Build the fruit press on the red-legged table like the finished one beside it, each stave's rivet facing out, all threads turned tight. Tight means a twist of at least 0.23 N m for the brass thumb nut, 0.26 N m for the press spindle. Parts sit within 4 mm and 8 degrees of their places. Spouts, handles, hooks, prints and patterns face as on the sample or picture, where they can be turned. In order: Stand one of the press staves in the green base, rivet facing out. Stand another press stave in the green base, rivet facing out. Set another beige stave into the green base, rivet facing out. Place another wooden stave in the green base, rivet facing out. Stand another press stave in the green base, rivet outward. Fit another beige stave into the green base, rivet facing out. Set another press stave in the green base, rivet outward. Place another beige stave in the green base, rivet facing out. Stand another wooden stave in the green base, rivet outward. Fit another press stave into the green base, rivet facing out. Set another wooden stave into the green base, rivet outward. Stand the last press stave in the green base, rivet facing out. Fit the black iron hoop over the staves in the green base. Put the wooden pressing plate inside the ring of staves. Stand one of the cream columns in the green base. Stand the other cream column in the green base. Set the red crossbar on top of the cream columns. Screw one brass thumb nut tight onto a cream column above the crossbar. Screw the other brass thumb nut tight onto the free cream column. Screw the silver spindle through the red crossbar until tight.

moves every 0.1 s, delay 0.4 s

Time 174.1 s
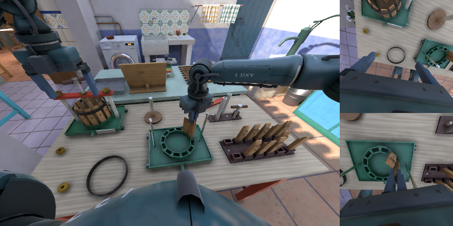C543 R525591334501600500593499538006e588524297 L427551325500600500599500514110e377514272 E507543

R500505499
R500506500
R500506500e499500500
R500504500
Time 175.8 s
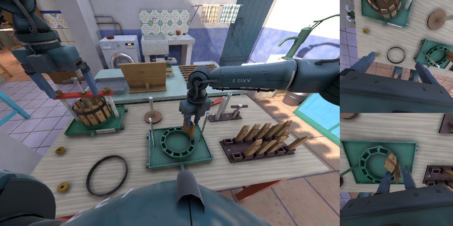C543 R525595333501600500592499538031e587525297 L427550325500600500599500514110e377514272 E507543

R515488509500510500500
R523494513500517500500
R528497515500522500500
R529499515500524500500
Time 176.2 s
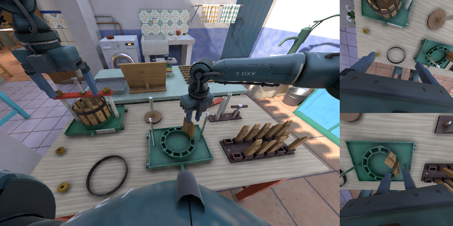C543 R526588334501600500593499536031e588523296 L427550325500600500599500514110e377514272 E507543

R527500514500524500500
R526500513500524500500e509497494
R525500511500524499500
R525500508500524499500
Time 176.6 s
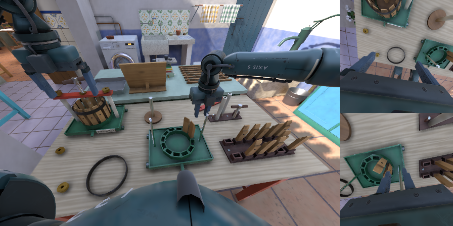C543 R536586339500600500599500511031e592521294 L427550325500600500599500514110e377514272 E507543

R525500505500524500500
R525500503500524500500
R524500501500523500500
R524500498501523500500
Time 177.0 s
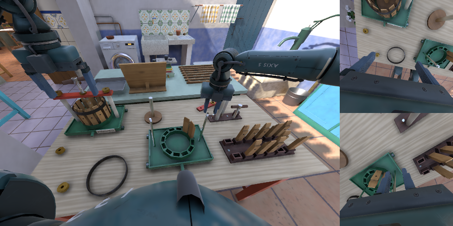C543 R547586344501600500597499475031e597521291 L427550325500600500599500514110e377514272 E507543

R524500495501523500500
R524499492500524499500
R525499489500524499500e515495485
R525500487500524500500e517495482
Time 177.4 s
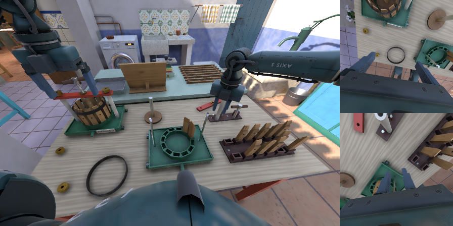C543 R558586345500600499582500443031e602521288 L427551325500600500599500514110e377514272 E507543

R525500485500524500500
R526500484500524500500
R526501483500523500500
R524502484500520500500
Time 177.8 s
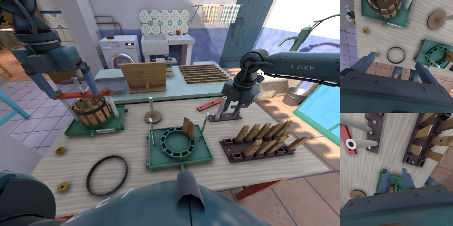C543 R568586341500600500558500418031e609520282 L427551325500600500599500514110e377514272 E507543

R520504487500515499500
R514505492500510499500
R508506495500505500500
R503506498500502500500
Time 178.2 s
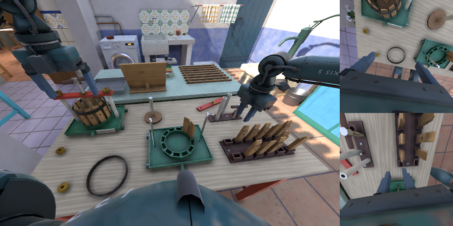C543 R579586334499600500526500404031e617520273 L427551325500600500599500514110e377514272 E507543

R501506500
hold
R499502500
hold
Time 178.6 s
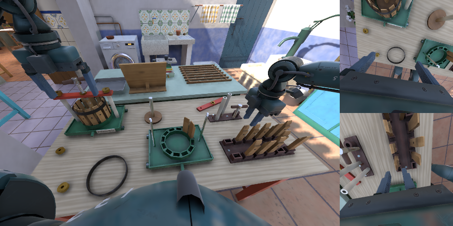C543 R584588331500600500514500401031e621522267 L427551325500600500599500514110e377514272 E507543

R500500500
hold
hold
R500509500
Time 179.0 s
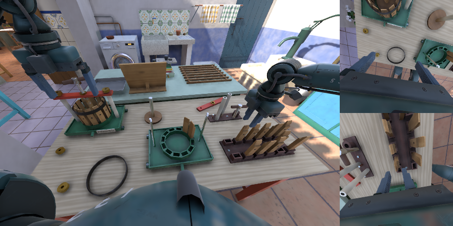C543 R584590330500600500514500401031e621522267 L427551325500600500599500514110e377514272 E507543

R501519500
R501525499
R501524500e499506504
R500518500
R500509500500499500500
R500504500
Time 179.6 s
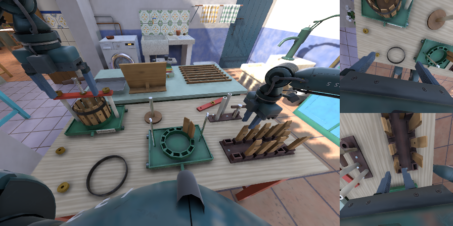C543 R584592330500600500514500401031e621524268 L427551325500600500599500514110e377514272 E507543

hold
hold
R500499500500500500469
hold
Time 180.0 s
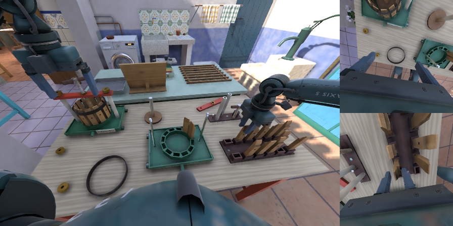C543 R584601330500600500514500401031e621526269 L427551325500600500599500514110e377514272 E507543

hold
hold
hold
hold
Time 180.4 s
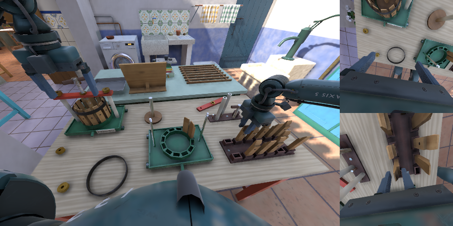C543 R584602330500600500515500401025e621526269 L427551325500600500599500514110e377514272 E507543

R500499500
R500489500
R499478499
R494477495500497500500
R487483489500492500500
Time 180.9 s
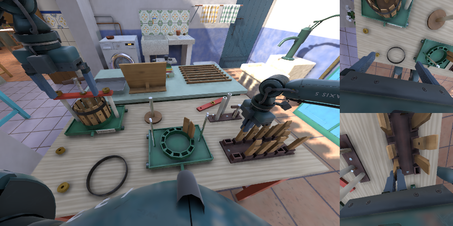C543 R584601330500600500514500401006e621526269 L427551325500600500599500514110e377514272 E507543

R480488483500487500500
R474491479500483500500
R472493478499481500500
R473494479499480500500e496491502
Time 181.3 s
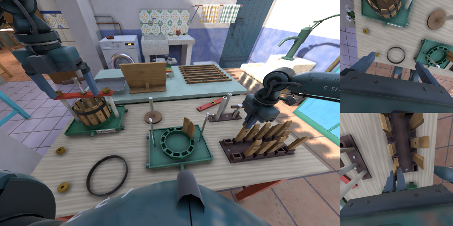C543 R583594330500600500516500401006e621524268 L427551325500600500599500514110e377514272 E507543

R474494482500480501500
R474494484500481501500
R474495488499481500500
R473495491499481500500
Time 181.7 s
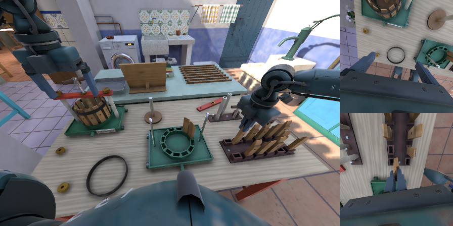C543 R573590322500600500538500408006e621522267 L427551325500600500599500514110e377514272 E507543

R472495494500481500500
R473495498500481501500
R473495502500481501500
R472495505500481501500
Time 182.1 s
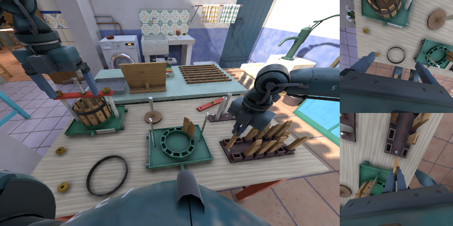C543 R562588315500600500563500422006e618519270 L427551325500600500599500514110e377514272 E507543

R470495507500481500500e477493520
R469495510500481500500
R468495513500481500500
R468496513500482501500
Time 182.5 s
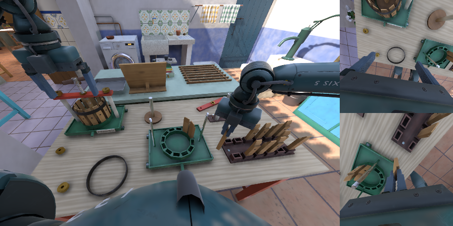C543 R550586314500600500582500443006e613517276 L427551325500600500599500514110e377514272 E507543

R471498512500485501500
R476500510500488500500
R485504506500493500500
R492507503
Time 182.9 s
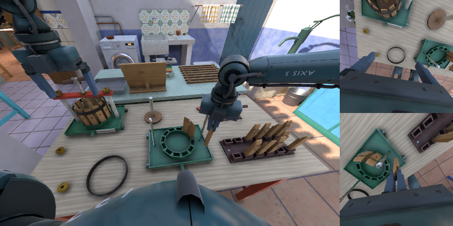C543 R537583318500600500595500469006e602515285 L427551325500600500599500514110e377514272 E507543

R498507501501499500500
R500507500
hold
R500502500
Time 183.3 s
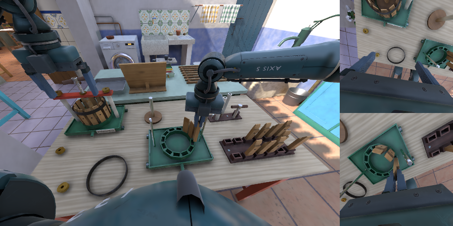C543 R527583322500600499599500486006e593516292 L427551325500600500599500514110e377514272 E507543

R500501500
hold
hold
hold
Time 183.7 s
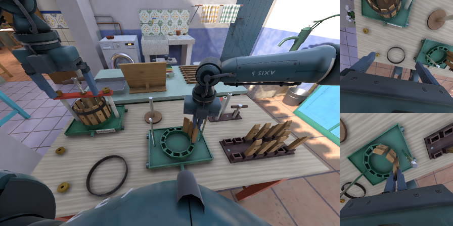C543 R527586323500600500599500487006e593518292 L427551325500600500599500514110e377514272 E507543

R500501500
R500503500
R500504500499500499500
R500505500
R499506500
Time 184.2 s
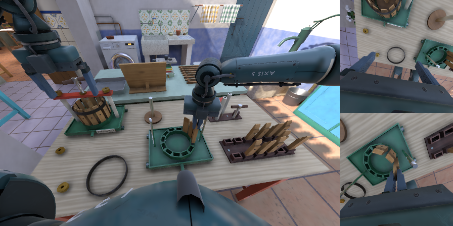C543 R527586323500600500599500487006e593518292 L427551325500600500599500514110e377514272 E507543

R499506500
R500506500e500499500
R500506500
R500505499
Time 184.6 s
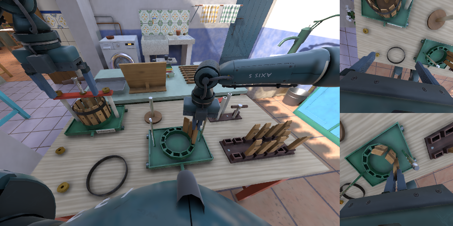C543 R527588323501600499599499487006e592518293 L427551325500600500599500514110e377514272 E507543

R500505500
R500506500
R500506500
R500506500
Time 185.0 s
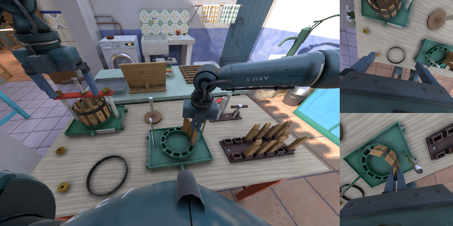C543 R527591323501600500599499487006e591519293 L427551325500600500599500514110e377514272 E507543

R500506500
R500505500
R500503500
hold
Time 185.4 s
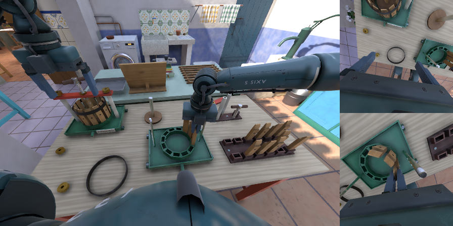C543 R527593323501600500599499487006e591520294 L427551325500600500599500514110e377514272 E507543

hold
hold
R500500500500500501525
hold
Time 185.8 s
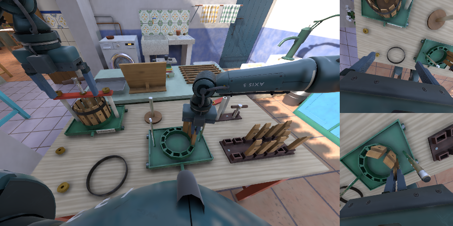C543 R527595323501600499599499487006e591521294 L427551325500600500599500514110e377514272 E507543

hold
hold
hold
hold
R500495500
